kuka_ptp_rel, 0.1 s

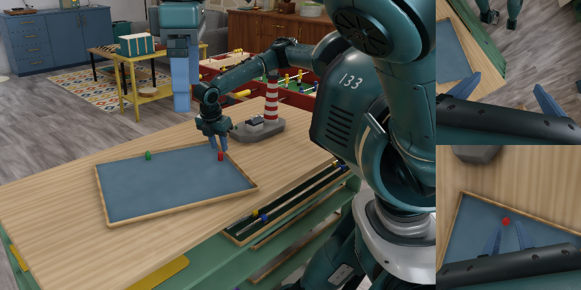R joints 71 71 -90 107 73 -91 -21, 369 -410 67, -17 -25 -95, -85 52 1, 31. L joints 148 35 -115 96 -44 98 -126, 383 163 452, 0 0 -100, 0 100 0, 110. Torso joints 430. Base. Camera 310 679 622, 5 -89 -45, -100 -5 -1

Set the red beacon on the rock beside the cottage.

R: PTP_REL {A1 -1.22, A2 -0.54, A3 -0.49, A4 -1.16, A5 -0.81, A6 1.60, A7 -0.09}
L: PTP_REL {A1 0.01, A2 0.11, A3 -0.02, A4 0.05, A5 -0.03, A6 0.01, A7 -0.04}
